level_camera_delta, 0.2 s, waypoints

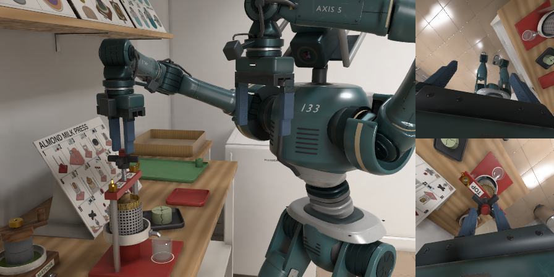R -194 210 870, 1 100 0, 79 -1 -62, 34. L 100 129 718, 0 100 0, -53 0 85, 110. Base. Camera 491, 0 21 98, 100 0 0

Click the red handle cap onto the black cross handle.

R541487523500500500500 L500499500 B500500500
